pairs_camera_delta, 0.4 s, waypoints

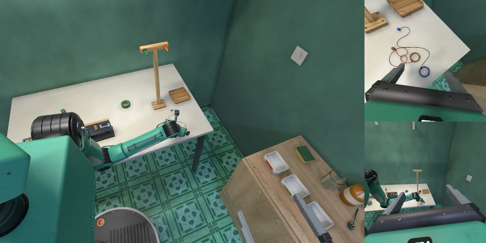R 176 176 387, -22 -74 64, 96 -29 -1, 110. L -16 47 1169, 19 4 98, 92 34 -20, 108. Camera 1025, 4 -61 -79

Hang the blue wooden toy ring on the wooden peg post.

R: position x=+0 y=+0 z=+0 | L: position x=+3 y=+20 z=+36 rotation rx=-0.1 ry=+0.2 rz=+0.5 grip=-51
